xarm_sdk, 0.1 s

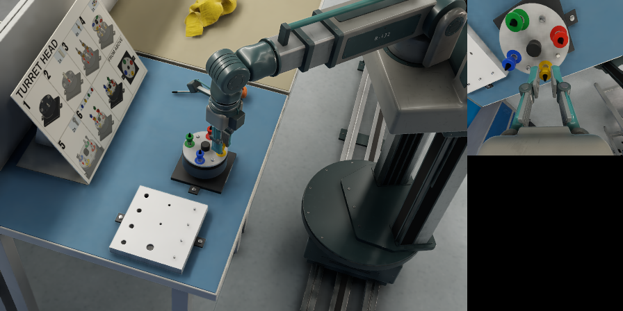R 559 230 908, 0 0 -100, -74 -68 0, 17. Camera 724 1187 2065, -13 -62 -78, -99 12 7
arm.set_servo_cartesian([558.8, 230.3, 907.9, -179.8, 0.0, -47.5])
arm.set_gripper_position(148)

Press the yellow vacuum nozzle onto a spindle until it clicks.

arm.set_servo_cartesian([558.8, 230.3, 907.9, -179.9, 0.1, -47.5])
arm.set_gripper_position(238)
